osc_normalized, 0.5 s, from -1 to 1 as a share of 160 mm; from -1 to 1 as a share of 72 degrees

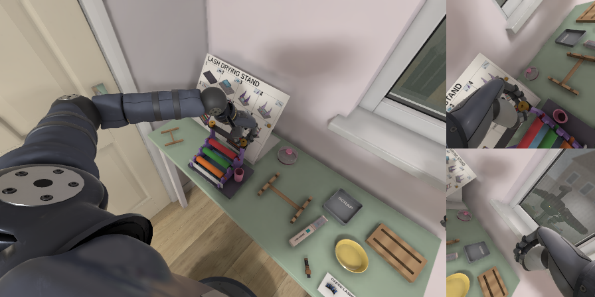R 468 -269 288, 33 8 -94, 91 25 33, 0, tips 17 45 123, 24 54 125, 6 50 125, -10 42 60, -22 40 54. L 537 235 166, -1 3 -100, -86 51 2, 17, tips 15 -31 124, 24 -64 126, 6 -63 125, -10 -40 62, -21 -40 56. Base. Head 33 51. Camera 114 42 704, 52 34 -78, 54 -84 0

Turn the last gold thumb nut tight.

[0.000, 0.000, 0.000, 0.000, 0.000, 0.000, 0.99, 0.000, 0.000, 0.000, 0.000, 0.000, 0.000, 0.000, 0.000, 0.000, 0.000, 0.000, 0.000, 0.000, 0.000, 0.000, 0.006, 0.008, 0.003, -0.008, 0.012, -0.610, 0.95, -0.003, 0.000, 0.006, 0.000, 0.000, 0.000, 0.000, 0.000, 0.000, 0.001, -0.005, -0.019, -0.004, -0.001, -0.014, 0.000, 0.000, 0.000, 0.000, 0.000]
